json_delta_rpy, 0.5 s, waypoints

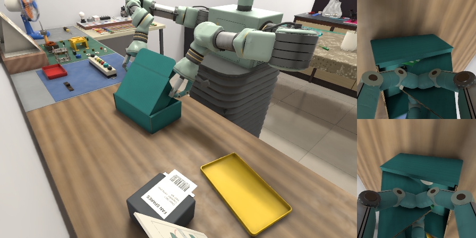R 509 -137 115, 43 31 -85, -85 46 -26, 1, tips 0 -6 131, 6 2 131, -9 8 133. L 478 76 115, 50 -18 -85, 68 68 26, 1, tips 0 8 131, 6 -1 131, -8 -8 134. Base. Camera 874 622 512, -50 -63 -60, -79 62 1

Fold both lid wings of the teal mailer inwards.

{"right": {"position": {"x": -2.8, "y": -0.9, "z": -11.2}, "rotation": {"roll": -4.1, "pitch": -4.9, "yaw": 10.0}, "grip": 0.06, "thumb": {"thumb_x": 0.0, "thumb_y": 15.0, "thumb_z": -12.0}, "index": {"index_x": -18.7, "index_y": -9.6, "index_z": -18.7}, "middle": {"middle_x": 21.4, "middle_y": -16.2, "middle_z": -22.6}}, "left": {"position": {"x": -2.6, "y": 0.2, "z": -10.6}, "rotation": {"roll": 5.6, "pitch": -3.7, "yaw": -9.8}, "grip": 0.06, "thumb": {"thumb_x": 0.0, "thumb_y": -14.9, "thumb_z": -11.1}, "index": {"index_x": -19.9, "index_y": 9.4, "index_z": -19.6}, "middle": {"middle_x": 22.3, "middle_y": 15.4, "middle_z": -22.7}}}
